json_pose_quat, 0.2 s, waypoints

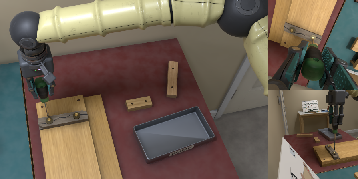R 844 95 250, 1 0 -100, 35 94 1, 31. Base. Camera 274 316 1099, 39 -41 -82, -64 -77 8
{"arm": {"position": [0.844, 0.095, 0.250], "rotation": [0.003, 0.175, 0.985, 0.002], "gripper": 0.031}, "base": [0.000, 0.000, 0.000]}

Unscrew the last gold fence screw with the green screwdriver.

{"arm": {"position": [0.843, 0.095, 0.250], "rotation": [0.003, 0.388, 0.922, 0.002], "gripper": 0.000}, "base": [0.000, 0.000, 0.001]}
